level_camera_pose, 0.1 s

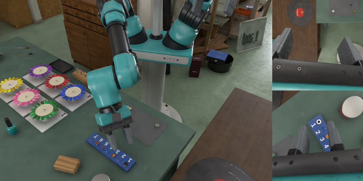R -47 549 408, 27 81 -53, -88 -2 -48, 38. L 223 242 657, -27 80 -54, -66 26 71, 94. Camera 644, 0 65 76, 100 0 0
R488637352527581447412498452038 L556560414473580446434526571094

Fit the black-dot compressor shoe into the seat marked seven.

R491640347528579446412500453038
